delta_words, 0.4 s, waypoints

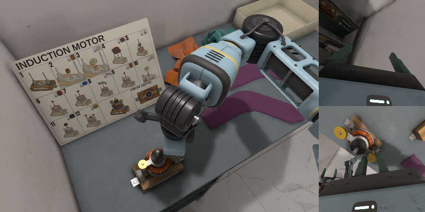R 37 559 221, 0 100 -1, 9 1 100, 29. L 197 856 -293, -60 76 25, -33 6 -94, 110. Base. Camera 1507, 0 84 54, 100 0 0

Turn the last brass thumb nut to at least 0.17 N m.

R left 1 ccw 51 L right 0 B500500500
